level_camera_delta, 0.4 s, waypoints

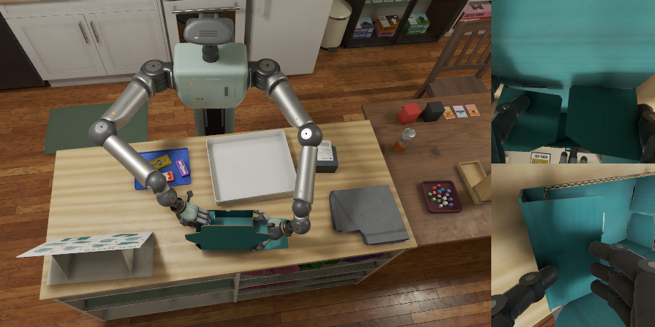R -117 1484 545, 52 84 -16, 85 -52 2, 32, tips 0 -24 142, 23 25 146, 0 25 146, -23 25 146. L 111 1552 537, -73 68 8, -12 -1 -99, 111, tips 0 74 145, 23 -80 144, 0 -54 150, -23 -91 136. Base. Camera 1584, 4 87 49, 100 -4 0

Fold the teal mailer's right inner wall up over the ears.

R498522499501501527489t500506501i500493499m500493499r500494499 L501502498499500500485t500483505i500529508m500500500r500502501 B500500500
